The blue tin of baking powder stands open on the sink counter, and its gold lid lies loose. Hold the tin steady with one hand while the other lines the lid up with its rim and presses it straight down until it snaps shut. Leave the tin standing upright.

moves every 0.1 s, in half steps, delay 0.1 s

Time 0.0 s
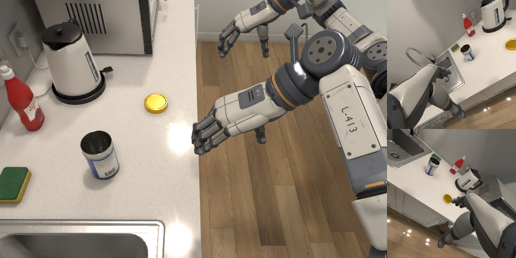C551 R544617413500600500400500499096t515488623i521606624m504606625r487607622l472604602e608606454 L527606331500600500600500502096t515512623i521394624m504394625r487393622l472396602e567575267

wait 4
R484502503500504500500 L490504500509496502500
R465504507500510500500 L476508501518492507500
R436506508500516500500 L457514500526488509500
R417508512500518500500e430520475 L443518503531486512500
R409510513500518500500e436508472 L437522502533486514500
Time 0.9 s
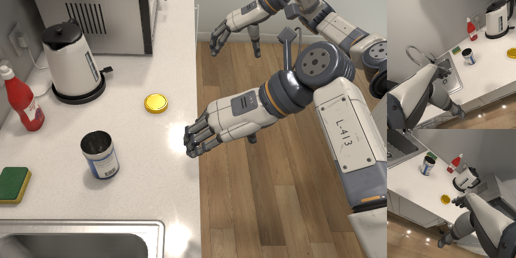C551 R534618415501600500400501507096t515488623i521606624m504606625r487607622l472604602e595611449 L520608332494599515599504509096t515512623i521394624m504394625r487393622l472396602e566581264

R409510513500518502500 L438522504533486514500
R409510513500518502500 L438522504533484512500
R407510516500520502500 L438522504533484512500
R407512516500520502500 L438522504535486514500
R409514513500518502500 L440522503533486514500
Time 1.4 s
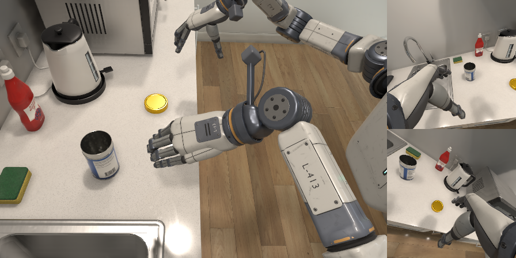C551 R506621419501600500404501527096t515488623i521606624m504606625r487607622l472604602e578612439 L500614334477586545596511527096t515512623i521394624m504394625r487393622l472396602e565593260

R409516513500518502500 L440524505533484512500
R409518515500520502500 L440524507533484512500e493538507
R416522516500520502500 L441526509533486514500e493536507
R425524512500518502500 L441526511533486514500e491546518
R447518508501516504500 L441528513533484512500e489552527
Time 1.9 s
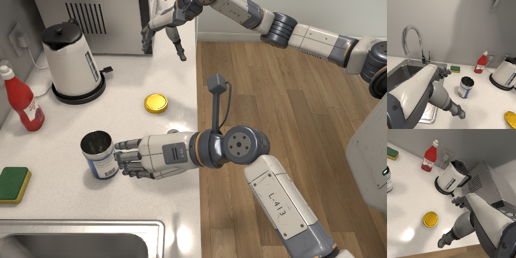C551 R484627423502600499410502543096t515488623i521606624m504606625r487607622l472604602e565607425 L483620337460565565589511544096t515512623i521394624m504394625r487393622l472396602e563605263

R469512506501514504500e486488480 L442528515533484514500e490550531
R485508505 L442530517533484514500
L445528519533484514500
L449530522535484512500
L457528520533484512500
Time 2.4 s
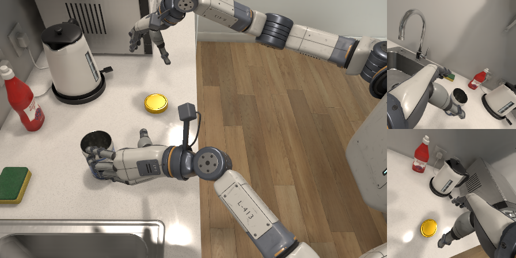C551 R479628423500600500412500548096t515488623i521606624m504606625r487607622l472604602e563605422 L468627341445540573581506558096t515512623i521394624m504394625r487393622l472396602e561620274

L470522516529486511500
L481514510522490508500
L491506504511494506500
hold
hold
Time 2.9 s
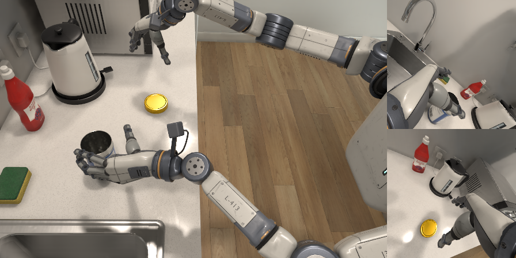C551 R479628423500600500412500548096t515488623i521606624m504606625r487607622l472604602e563606422 L461630345436521574576500565096t515512623i521394624m504394625r487393622l472396602e562628282

hold
R500502500
R500508500e500506500 L500508500e500504498
R500518500e500518500 L500520500e500516498
R500532500e500532500 L500532500e500532498
R500544500e500542500 L500542500e500542500
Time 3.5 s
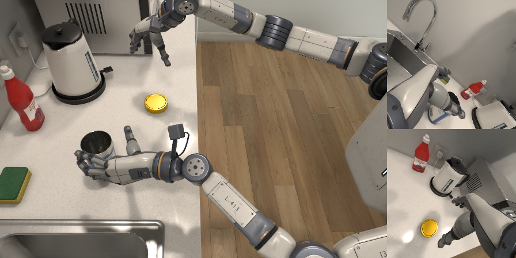C551 R479631423500600500412500548096t515488623i521606624m504606625r487607622l472604602e563610422 L462633344436521574575500566096t515512623i521394624m504394625r487393622l472396602e561632282

R500552500e500548502 L500552500e502548502
R500550500e500546502 L500552500e502548502
R500544500e500542500 L500546500e500544502
R500538500e500538500 L500538500e500540500
R500538500e500538498 L500536500e500538500
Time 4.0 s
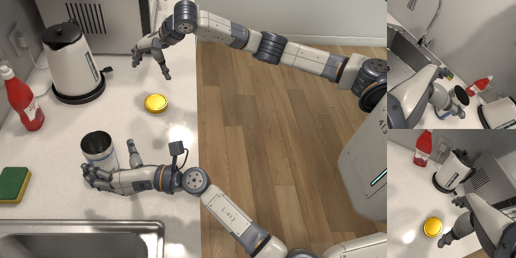C551 R479645423500600500412500548096t515488623i521606624m504606625r487607622l472604602e563622422 L462647344436521574575501566096t515512623i521394624m504394625r487393622l472396602e562644283

R500534500e500536498 L500534500e500536500
R500536498e500536500 L500536500e500536500
R500536500e500536500 L500536500e500536500
R500536502e500536500 L500536500e500536500
R500534500e500534500 L500536500e500536500
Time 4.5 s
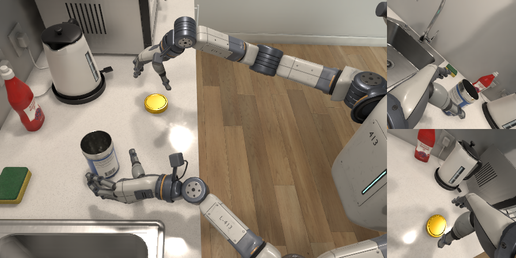C551 R479655424500600500412500548096t515488623i521606624m504606625r487607622l472604602e563632422 L462657344436521574575500566096t515512623i521394624m504394625r487393622l472396602e562654283

R500534500e500534500 L500534500e500536498
R500534500e498536498 L500534500e498536498
R500528500e497534496 L500526500e497532496
R500514500 L500514500
hold
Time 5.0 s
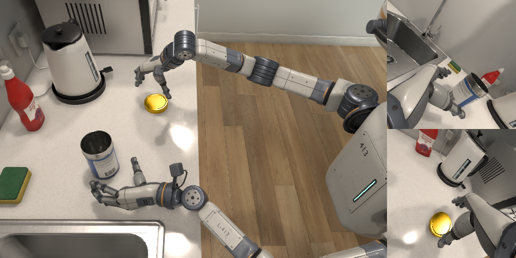C551 R479663423500600500412500548096t515488623i521606624m504606625r487607622l472604602e563640422 L462665344436521574575500566096t515512623i521394624m504394625r487393622l472396602e561663282

hold
hold
hold
R500506500 L496502503
R502522502 L483502517
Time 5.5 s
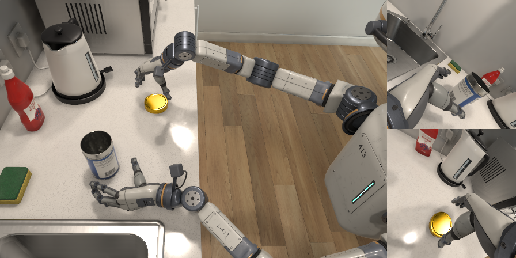C551 R479663424500600500412500548096t515488623i521606624m504606625r487607622l472604602e563641422 L461665344436521574575500566096t515512623i521394624m504394625r487393622l472396602e561662283

R505542503 L466500535
R505552503 L458498547
R504556501 L456500549
R502548502 L462500544e493454591
R500534502 L473500532
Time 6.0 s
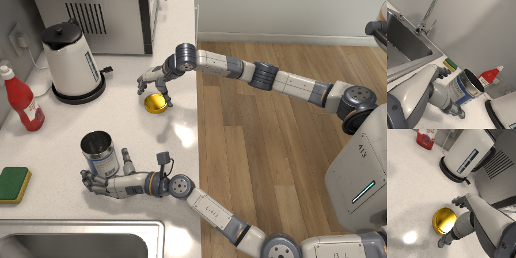C551 R480675424500600500412500548096t515488623i521606624m504606625r487607622l472604602e566648425 L452666355436521574576500565096t515512623i521394624m504394625r487393622l472396602e558655303

R500520500 L485496515
hold
R500502500
hold
L500502500
hold
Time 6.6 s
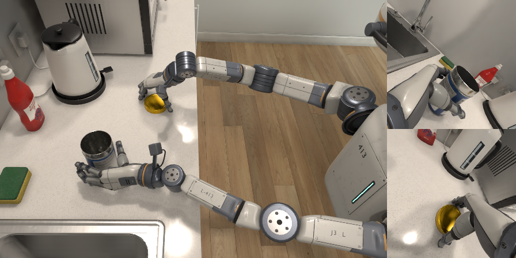C551 R480679424500600500412500548096t515488623i521606624m504606625r487607622l472604602e566649425 L449665358436521574575500566096t515512623i521394624m504394625r487393622l472396602e559651310

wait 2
Rt500505501i500495501m500495500r500495500l500497502 Lt500496501i500505501m500505500r500505500l500503502
hold
Ri500493501m500495500r500495500l500497502 Li500507501m500505500r500505500l500503502
Rt500506500i500494500m500494500r500495500l500496502 Lt500493500i500506500m500505500r500505500l500504502
Rt500506500i500495500m500494500r500495500 Lt500494500i500505500m500505500r500505500
Rt500506500i500496500m500494500r500495500l500497502 Lt500494500i500504500m500505500r500505500l500503502
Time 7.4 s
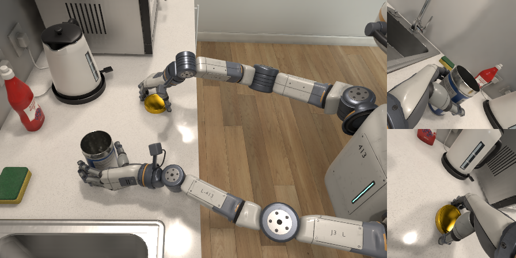C551 R480679424500600500412500548088t515495624i521596626m504601625r488599622l472599605e566649425 L449665358436521574575500566087t515505624i521404626m504401625r488400622l472401605e559651311

Rt500506500i500495500m500494500r500495500 Lt500495500i500505500m500505500r500505500
Rt500501500i500499500m500494500r500495500l500498501 Lt500494500i500505500m500505500r500505500l500502501
Rm500494500r500495500l501495502 Lt500494500i500504500m500505500r500505500l501505502
Rm500494500r500495500l500495502 Lt500499500i500505500m500505500r500505500l500505502
Rt500509501i500496501m500498501l500495502 Li501500500m500505500r500505500
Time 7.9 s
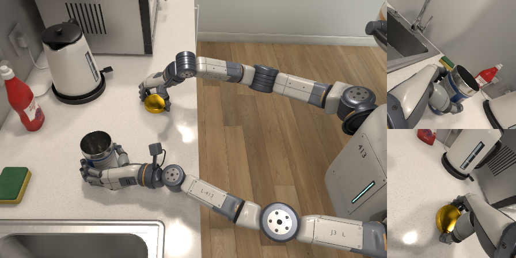C551 R480679424500600500412500548082t515498624i521595625m504594625r488592622l472594607e566649425 L449665358436521574575500566074t515498624i521410625m504408625r488408622l472406607e559651311

Rt501524501i500489501m500495501 Lt500498500i500501500m499500500r500506500l500505501
Rt501537497i499482500m500492500 Lt500490501i500502500r500504500l500504501
Rt502540496i499479500m500489500 Lt500484500i499506500m500501500r500501500
Rr500495500 Lt500482500i500507500m501504500r500502500
Ri499478500m501487499
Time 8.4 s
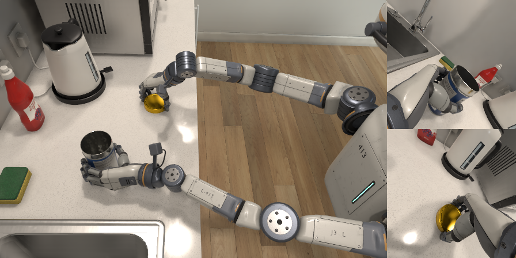C551 R480679424499600500412500548077t516502625i521594625m504595625r487590622l472590609e566649425 L449665358436521574576500566072t515497624i521411625m504409625r487411621l472412609e559651311

Rt501537495 Li500508500l500501500
Rr500495500 Lm500504500
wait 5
Rt500537496r501495500
hold
hold
R500494500 L502496500
R500478498 L506492501
R500450490 L515486501
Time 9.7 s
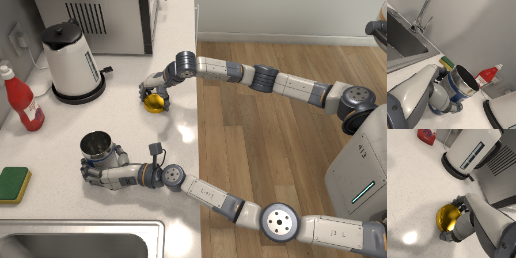C551 R480678424500600500412500548077t516502625i521594625m504594625r487588622l472590609e566648425 L449665358436521574575500566071t515496624i521411625m504410625r487410621l472413609e558652308

R502420479t499538495r501496500 L529482505e496512446
R503408465 L544484504t502484500e496514438
R504410446 L554492506
R505420430 L558496507
R505430422 L558496507
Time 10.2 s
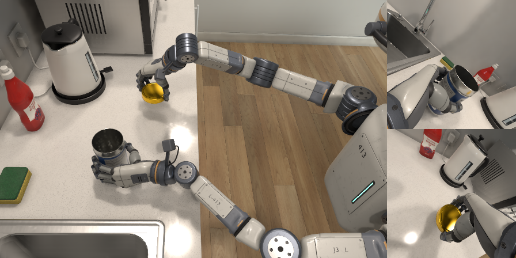C551 R481654412500600500412500548077t515502624i521594625m504594625r488589622l472590609e561636419 L461662359436521573575500566071t514497624i521411625m504410625r487410621l472413609e558657294

R504438416e484446458 L558496507
R506444411e485446454 L558498507
R507450409 L558500507
R506460401 L558502507e508514476
R505474399e492464434 L550506505t503484500m499504500r501504500e509512482
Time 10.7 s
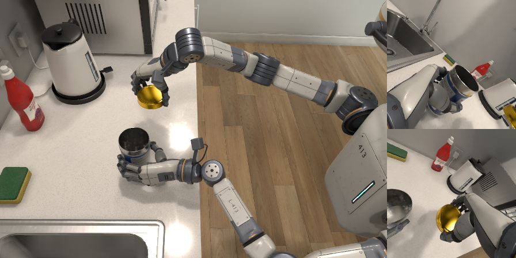C551 R482640387500600500413500548077t515502624i521594625m504594625r488589622l472590609e557624404 L478663361436521573575500566071t514497624i521411625m504410625r487410621l472413609e561663286

R506484395e496464436 L538510505e508514488
R506494405500500500500e499472439 L525512503e507512495
R504502424 L511508502
R502504447 L504504501
R501504473
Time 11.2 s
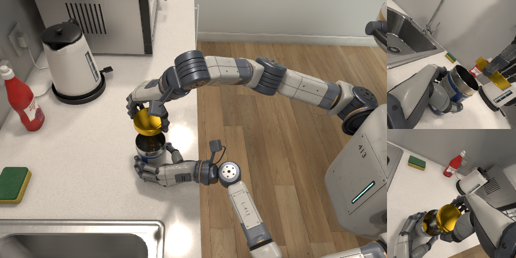C551 R483638366500600500413500549077t515502624i521594625m504594625r488589622l472590609e556618389 L483665362436521574575501566071t516497624i521411625m503410625r488411621l472413609e562665284

R500502492
hold
Lt499484500m501503500
hold
Rt501537496i499478500r500495500
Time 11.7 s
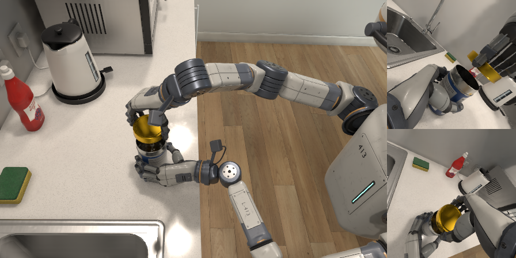C551 R484639364500600500413500548077t515502624i521594625m504594625r488589622l472590609e556618388 L484665362436521574576501566071t516497624i521411625m504410625r488411621l472413609e562665284

hold
hold
R495514497499500492500 L500504500
R493528497495500485500
R493532497493500485500
R496530501494500489500 L498504498
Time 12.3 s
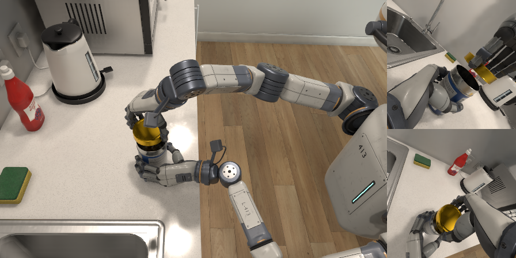C551 R483642363507600497413507548077t515502624i521594625m504594625r487588622l472590609e556618384 L484665362436521574576501566071t516497624i522411625m504410625r488411621l472413609e562666284

R498524500
R500516500500500498500
R504508497
R509504494
R509504494503500507500 Lt498484500
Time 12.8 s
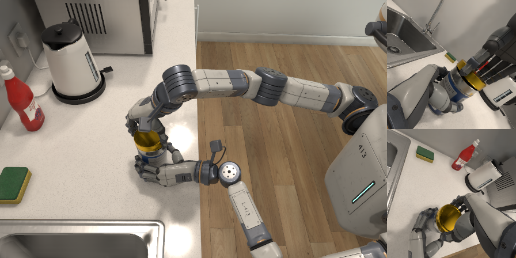C551 R484647363511599495413512548077t515502624i521594625m504595625r487589622l472590609e555620385 L484665362436521574576501566071t516497624i522412625m504410625r488411621l472413609e562666284

R509508494507500515500
R506512497507500515500
R500514498506500509500
hold
hold
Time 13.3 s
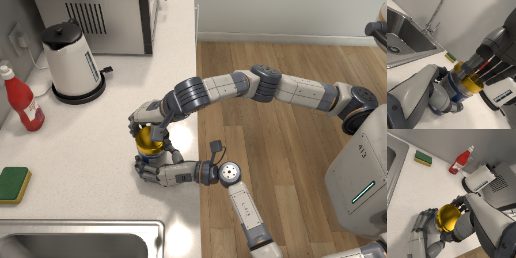C551 R484649362500600501413500548077t515502624i521594625m504595625r487589622l472590609e555624391 L484665362436521574575501566071t516497624i521412625m504410626r488411621l472413609e563666284

hold
hold
R502500500
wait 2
R500508500
R498516500
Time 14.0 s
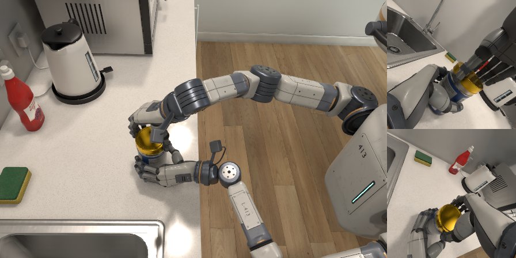C551 R484650362500600501413500548077t515502624i521594625m504595625r487589622l472590609e555625392 L484665362436521574575501566071t516497624i521412625m504410626r488411621l472413609e563666284

R498522500
R500520500
R500526500t502537496r501495500
R498530500 Lt497484500
R498530500t503539495i499479500m500489500
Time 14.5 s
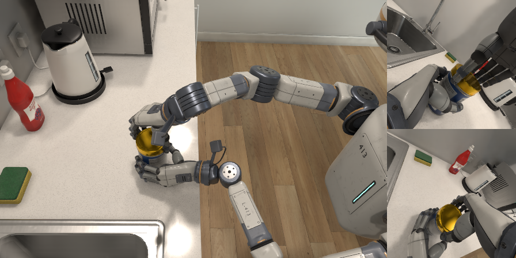C551 R484651362499600501412499548077t515502624i521594625m504594625r487588622l472590609e554626393 L484665362436521574575501566071t516497624i521412625m504410626r488411621l472413609e563666284

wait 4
R498516500
R498504500
R498498498 L498502500
R498494498 L498500500
R498492500
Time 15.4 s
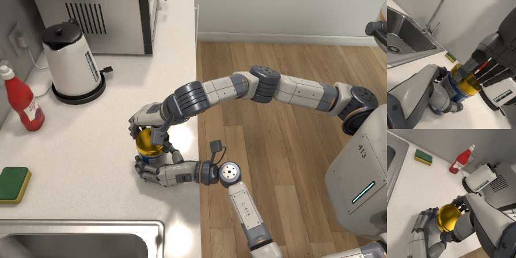C551 R484651362501600501412500548077t515502624i521594625m504595625r487589622l472590609e555625392 L484665362436521574575500566071t516497624i521412625m504410626r488411621l472413609e562666284

R500492500 L500500500
hold
hold
hold
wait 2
R500498500t500520500i500489501m500494500r500498500 L500504500t498492500i500504500m500502499r500502500
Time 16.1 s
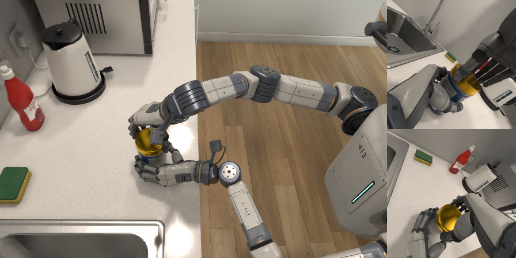C551 R484650362501600501412500548077t515502624i521594625m504595625r487589622l472590609e555625392 L484665362436521574576500566071t516497624i521412625m504410626r488411621l472413609e562665284

R500502500t500501500i500500501m500499500r500500501 L500506500t499500500i500501500m500501500r500501500
Rt500498500i500502500m500502500r500502500l500502499 Lt500502500i500498500m500498500r500498500l500499500
Rt500496500i500504500m500504500r500504500l500504498 Lt500504500i500496500m500495500r500496500l500498500
Rt500491500i500510499m500510500r500513499l500508497 Lt500509500i500487500m500489500r500489500l500490497
R500498500t500487498i500510498m500510500r500516500l499514494 L502498500t500514498i500484499m500485500r500487500l501487495
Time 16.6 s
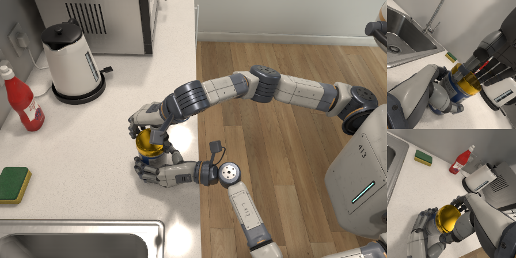C551 R484650362500600501413500548094t515493624i522602625m503602625r487598622l473594608e555625392 L484666362436521574575500566088t516505624i522402625m504402626r488403622l472407608e563666284

R502484500t500491498i500506499 L512498488t499511499m500489500l500489495e508512488
R502466500l500507496 L525498471502500500500t499505499r500494500l500491496e519528474
R508440500l500504498 L543494449r500496500e534540453
R519420504t500501500 L556490432e540530433
R534420506t500501500 L560484430
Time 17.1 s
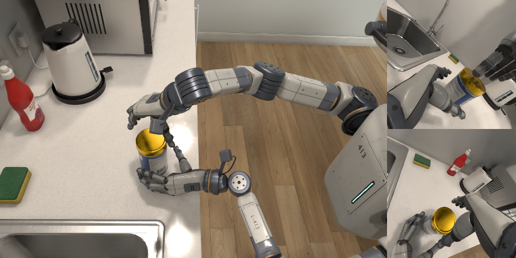C551 R486638363501600501413500548096t515487623i522606624m503606625r487607622l472603603e556618389 L493665351436521574575500566096t515512623i522394624m504394625r488393621l472396602e569672274

R542436508e516458521 L554478439l500500501
R534460508e515468524 L537480458l500499500
R523478506e510480519 L522486475
R513492502 L508494488
hold
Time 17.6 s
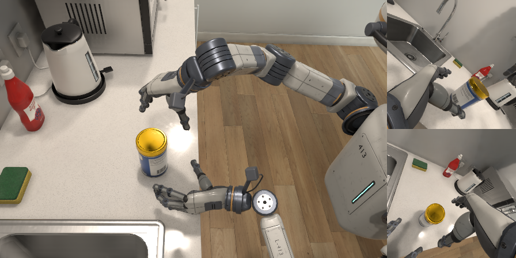C551 R494627364500600501413500548096t515488623i522606624m503606625r487607622l472604602e559610394 L502660341436521574575500566096t515512623i522394624m504394625r488393621l472395602e574672263

hold
hold
hold
hold
hold
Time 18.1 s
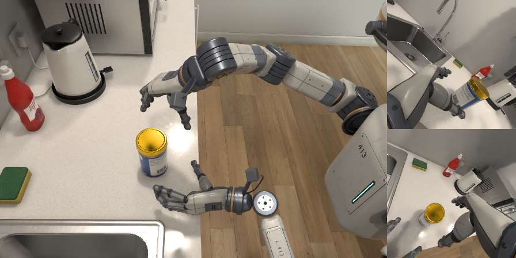C551 R494627364501600501413500548096t515488623i522606624m503606625r487607622l472604602e559610394 L502661341436521574576500566096t515512623i522394624m504394625r488393621l472395602e574672263

hold
hold
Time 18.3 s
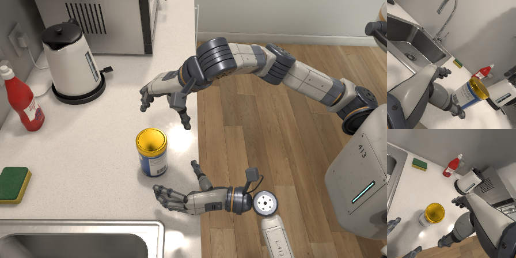C551 R494627364501600501413500548096t515488623i522606624m503606625r487607622l472604602e559610394 L502661341436521574576500566096t515512623i522394624m504394625r488393621l472395602e574672263

hold
hold
hold
hold
hold
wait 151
done
